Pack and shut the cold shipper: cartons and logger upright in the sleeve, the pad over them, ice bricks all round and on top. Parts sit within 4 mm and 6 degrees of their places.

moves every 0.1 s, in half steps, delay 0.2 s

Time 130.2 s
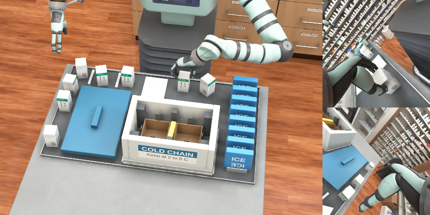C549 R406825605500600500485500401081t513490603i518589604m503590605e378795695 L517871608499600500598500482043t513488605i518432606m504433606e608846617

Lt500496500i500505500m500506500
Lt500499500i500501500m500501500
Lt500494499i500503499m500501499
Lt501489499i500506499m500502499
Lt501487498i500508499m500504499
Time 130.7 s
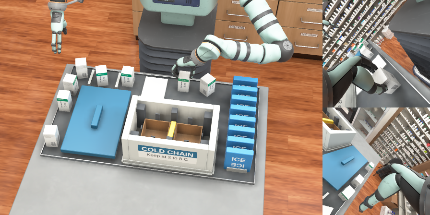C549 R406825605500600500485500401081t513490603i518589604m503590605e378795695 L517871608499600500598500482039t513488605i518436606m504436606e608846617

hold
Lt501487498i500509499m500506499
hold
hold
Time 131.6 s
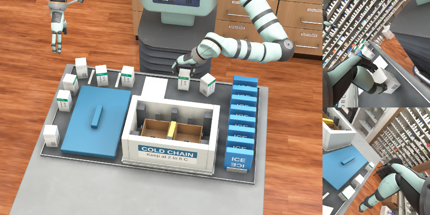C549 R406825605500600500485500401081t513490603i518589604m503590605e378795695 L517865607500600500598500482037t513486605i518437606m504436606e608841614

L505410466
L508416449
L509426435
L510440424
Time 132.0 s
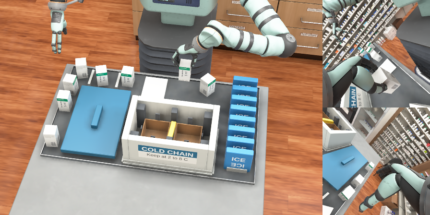C549 R406825605500600500485500401081t513490603i518589604m503590605e378795695 L518847601500600500598500482037t513486605i518437606m504436606e607827607

L509452414
L511466407499498499500
L511478404e464486481
L511482404
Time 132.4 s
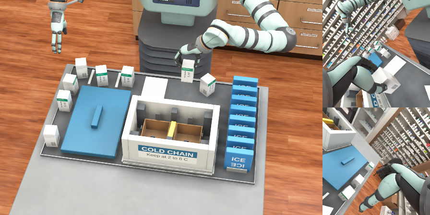C549 R406825605500600500485500401081t513490603i518589604m503590605e378796695 L519835583500600501598501482037t513486605i518437606m504436606e602819603

L512484403499498501500
L512484403
L511488404
L509500408
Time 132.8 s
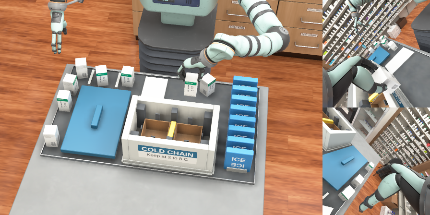C549 R406825605500600500485500401081t513490603i518589604m503590605e378795695 L521831564499600501599501483037t513486605i518437606m504436606e595816600

L510516418
L507538439
L506554462497498497500
L505552482
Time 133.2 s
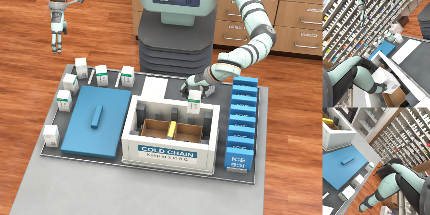C549 R406825605500600500485500401081t513490603i518589604m503590605e378796695 L523833542499600501599501483037t513486605i518437606m504436606e579811595

L503540494
L503522500
hold
hold
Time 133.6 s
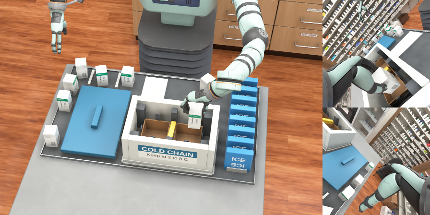C549 R406825605500600500485500401081t513490603i518589604m503590605e378796695 L524842538500600501599500484037t513486605i518437606m504436606e577814595

hold
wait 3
L503496503500502503500
hold
L503500506
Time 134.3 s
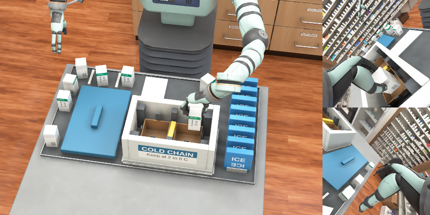C549 R406825605500600500485500401081t513490603i518589604m503590605e378796695 L524843538500600500599500484037t513486605i518437606m504436606e577815595

L503508506
L503524503
L503538500
L503534503
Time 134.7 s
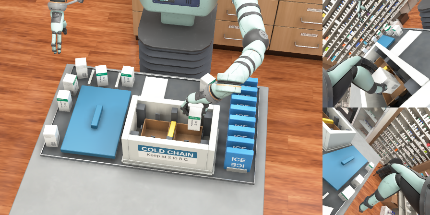C549 R406825605500600500485500401081t513490603i518589604m503590605e378796695 L524845538499600500599501483037t513486605i518437606m504436606e578817595

L503526503500502500500
L504532504
L505544506500500500500
L505550506
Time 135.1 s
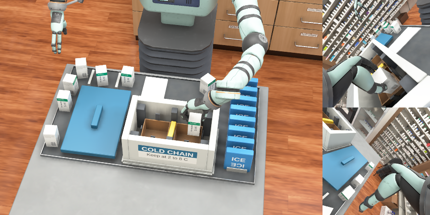C549 R406825605500600500485500401081t513490603i518589604m503590605e378796695 L524853538499600500598501482037t513486605i518437606m504436606e577821596

L507546505
L506532503
L503516503
L501506504
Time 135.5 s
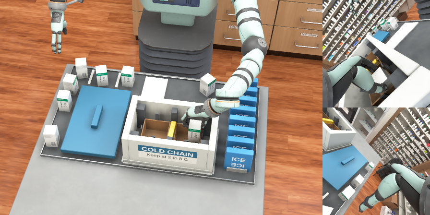C549 R406825605500600500485500401081t513490603i518589604m503590605e378796695 L525863539499600501598501482037t513486605i518437606m504436606e578826597

hold
hold
hold
hold
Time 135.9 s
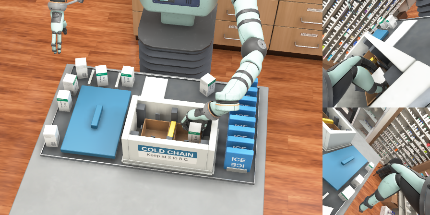C549 R406825605500600500485500401081t513490603i518589604m503590605e378796695 L525865539499600500598501483039t513487605i518436606m504436606e578828597

L503498503t500493499i500504499m500503499
Lt499500500i500501500m500501500
Lt500501500i500499500m500499500
Lt500501500i500498500m500498500
Lt500502500i500498500m500497500
Lt500502500i500497500m500497500
Lt500504500i500496500m500496500
Lt500502500
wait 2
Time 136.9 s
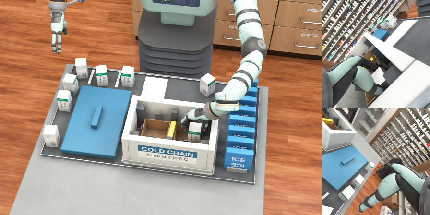C549 R406825605500600500485500401081t513490603i518589604m503590605e378796695 L525866539499600501598501483048t512491605i518431606m504431606e578828597

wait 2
R508516515500496494500t500505501i500495501m500494500 L501472501
R513540526499490487500t500511501i500489501m500489500 L503446503
R516560539500484482500t500511501i500488501m500488500 L510424508500494500500
R522574548500480479500t500512500i500489500m500488500 L522412512500488500500
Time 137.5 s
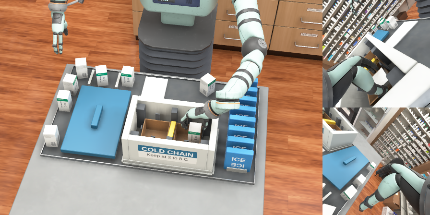C549 R407830608505600500488501401077t513494604i518583605m503584605e377805697 L525860539499600500598501483048t513491605i518431606m504430606e578825597

R524582551500480476500t500505500i500498500m500498500 L543428523500478500500
R526584552501480475500t501519500i500489500m500494500 L561454531501468501500
R527582548500480476500t500503500i500497500m500497500e537604547 L568472533501464501500
R525576542500482479500t500513499i500492500m500494500e542590543 L568482533500464500500
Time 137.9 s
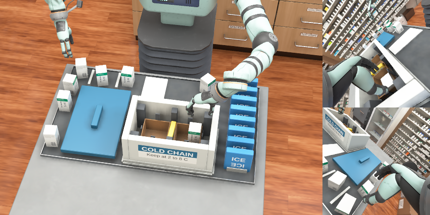C549 R412848618523597502504501400055t513507605i518574606m503575605e380830707 L533846543499600500600501499048t513491605i518431606m504430606e593822600

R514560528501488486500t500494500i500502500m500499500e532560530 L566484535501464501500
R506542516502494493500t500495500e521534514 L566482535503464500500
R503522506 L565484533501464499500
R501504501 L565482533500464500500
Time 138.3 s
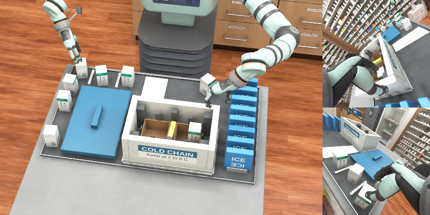C549 R416862625534594504513500401048t513510605i518570606m503571605e388845714 L547842550499600500596501527048t513491605i518431606m504430606e612822609

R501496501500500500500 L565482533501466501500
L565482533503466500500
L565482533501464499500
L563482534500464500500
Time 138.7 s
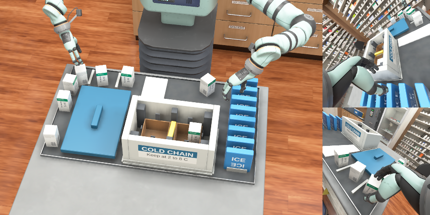C549 R416863625534594504514500401052t513507605i518571606m503572605e388846715 L561839557499600500585501552048t513491605i518431606m504430606e626817621

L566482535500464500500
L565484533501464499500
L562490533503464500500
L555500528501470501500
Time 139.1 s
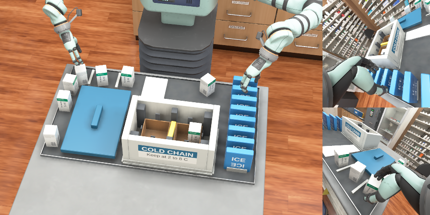C549 R416863625534594504514500401052t513507605i518571606m503572605e388846714 L574836564500600499570501571048t513491605i518431606m504430606e635810633

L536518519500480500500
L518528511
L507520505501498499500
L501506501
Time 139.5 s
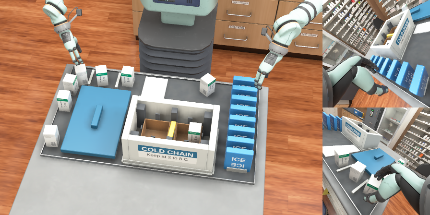C549 R416863625534594504513500401052t513507605i518571606m503572605e388845714 L584839569499600500555500583048t513491605i518431606m504430606e640799647

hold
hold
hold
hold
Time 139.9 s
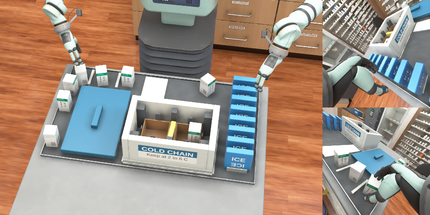C549 R416863624534594505513500401052t513507605i518571606m503572605e388845714 L584840569500600501555500584048t513491605i518431606m504430606e640800647

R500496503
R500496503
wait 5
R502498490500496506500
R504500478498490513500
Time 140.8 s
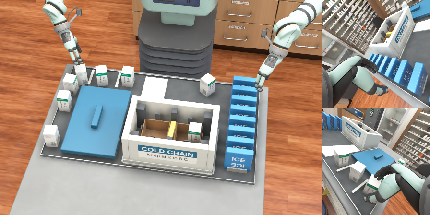C549 R416863625534594505513500401052t513507605i518571606m503572605e388845714 L584840569500600501555500584048t513491605i518431606m504430606e640800647

R505500466495486518500
R506504462495486521500
R504516472496490517500
R504526486497494508500
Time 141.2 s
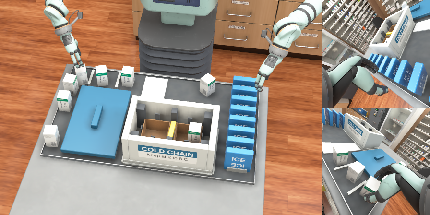C549 R416864619524597505521500402052t513507605i518571606m503572605e385844706 L584840569500600501555500584048t513491605i518431606m504430606e640800647

R501530499
R500526503499500501500e515526502
R500514503
R501504501
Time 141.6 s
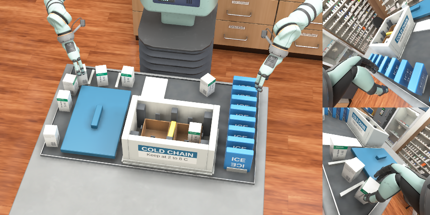C549 R417870616518598504525500403052t513507605i518571606m503572605e387848705 L584840569500600501555500584048t513491605i518431606m504430606e640799647

hold
hold
hold
Rt500502500i500499500m500497500
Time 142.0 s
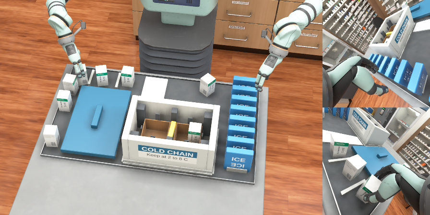C549 R417871616517598504525500403052t513507605i518571606m503572605e387849705 L584840569500600501555500584048t513491605i518431606m504430606e640800647

Rt500504500i500496500m500495500
Rm500495500
Rt500504500i500496500m500495500
Rt500504500i500495500m500495500
Rt500504500i500494500m500495500
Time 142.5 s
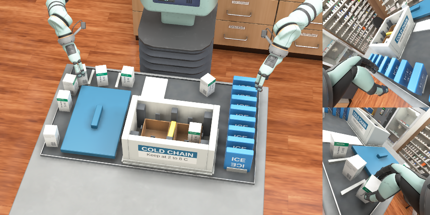C549 R417871616517598504525500403045t513511605i518568606m504567605e387849705 L584840569500600501555500584048t513491605i518431606m504430606e640800647

Rt499500500i500494500m500497500
Rt500501500i500498500m500499500
Rt500507499i500496499m500499499
Rt501513498i500494498m500497499
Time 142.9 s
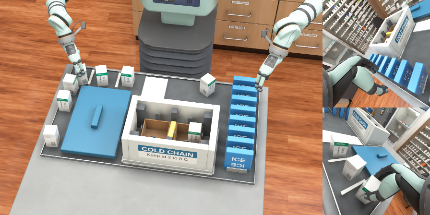C549 R417871616517598504525500403040t513511605i518563606m504563606e387849705 L584840569500600501555500584048t513491605i518431606m504430606e640800647

Rt501514498i500493498m500496499
Ri500492499
Rt501513498i500491499m500495499
hold
hold
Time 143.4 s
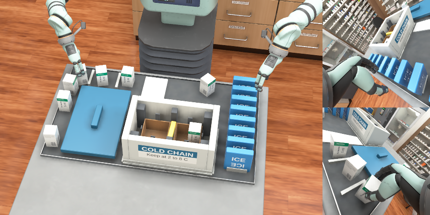C549 R417871616517598504525500403037t513513605i518563605m504563605e387849705 L584840569500600501555500584048t513491605i518431606m504430606e640800647

R500478503
R499456501
R500440500
R506428497e476454479
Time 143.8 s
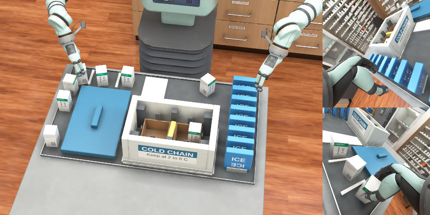C549 R417868616517598504525500403037t513513605i518562606m504563605e386846704 L584840569500600501555500584048t513491605i518431606m504430606e640800647

R515414492500502500500e472442469
R525404483e470426457
R540408470500504500500e473416441
R555418459500506500500e481416425
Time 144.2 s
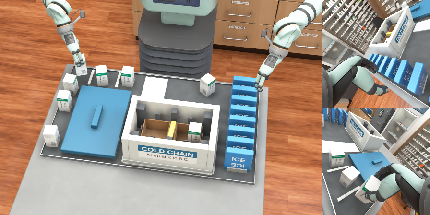C549 R419852614517598504524500403037t513513605i518562606m504563605e379832697 L584840569500600501555500584048t513491605i518431606m504430606e640800647

R568436450499508499500e492430413
R577454442499510499500e505456395
R583470436499512499500e519486381
R586482434499510499500e534504373
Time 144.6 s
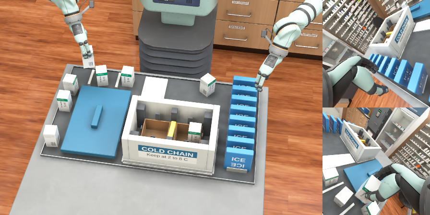C549 R431836604517599504519500402037t513513605i518562606m504563605e378817678 L584840569500600501555500584048t513491605i518431606m504430606e640800647

R587488432499510499500e543510378
R588490434499510499500e554508381
R590490435497510500500
R588492434497510500500
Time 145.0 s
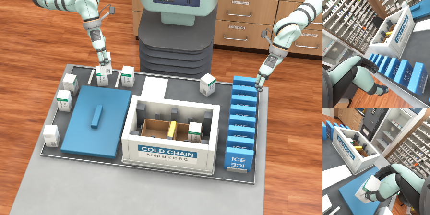C549 R450833589517598503511501401037t513513605i518562606m504563605e387817652 L584840569500600501555500584048t513491605i518431606m504430606e640799647

R590490432497510500500
R590492435497510500500
R590492435497510500500e592498423
R588492434499510499500
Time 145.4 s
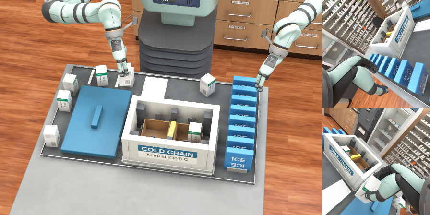C549 R469831574517599501503501400037t513513605i518562606m504563605e403815631 L584840569500600501555500584048t513491605i518431606m504430606e640799647

R588492434499510499500
R587492435497510500500
R588492437497512500500
R588494437497512500500
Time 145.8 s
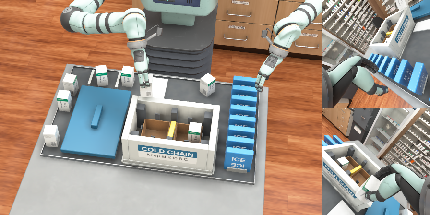C549 R488829559517598500495501400037t513513605i518562606m504563605e423812618 L584840569500600501555500584048t513491605i518431606m504430606e640799647

R584504441497510500500
R575518446497508500500
R557540459497506500500
R538556474497504500500
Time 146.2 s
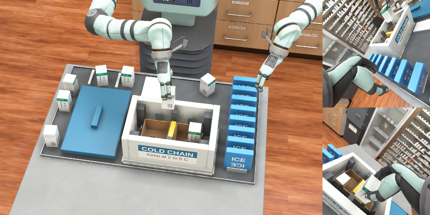C549 R506829545517599498486501401037t513513605i518562606m504563605e446808612 L584840569500600501555500584048t513491605i518431606m504430606e640799647

R521558487
R509548498
R503526503t502513498i499491498
hold
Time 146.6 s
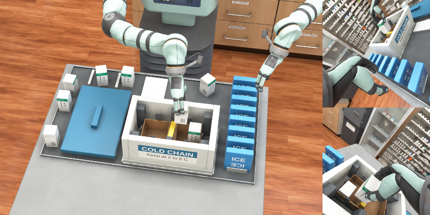C549 R513841539517598497483500401037t513513605i518562606m504563605e453813612 L584840569500600501555500584048t513491605i518431606m504430606e640799647

hold
hold
hold
hold
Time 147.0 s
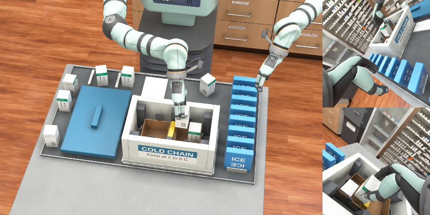C549 R514843539517598497483500401037t514513605i518562605m503563605e454814612 L584840569500600501555500584048t513491605i518431606m504430606e640799647

hold
hold
hold
R496496504
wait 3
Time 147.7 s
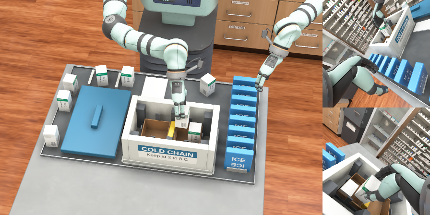C549 R514843539517598497483500401037t514513605i518562605m503563605e453814612 L584840569500600501555500584048t513491605i518431606m504430606e640799647

hold
hold
Rt500513498
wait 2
R500496503501496501500
R501496501501494501500
R500502503500496500500
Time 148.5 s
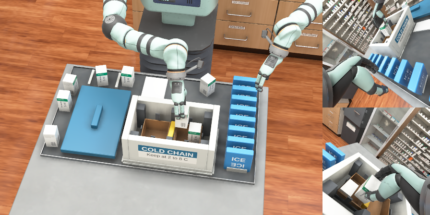C549 R514843539517599497484500401037t513513605i518562605m503563605e453814612 L584840569500600501555500584048t513491605i518431606m504430606e640799647

R498506504
R498508504
R498508504
R498512504
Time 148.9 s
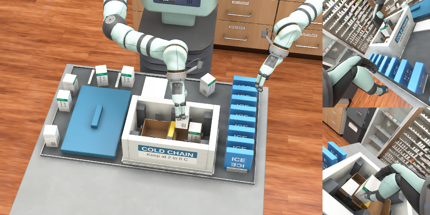C549 R514844539517599498486500401037t513513605i518562605m503563605e453815612 L584840569500600501555500584048t513491605i518431606m504430606e640799647

R500514503
R501514501
R504512502
R503508503
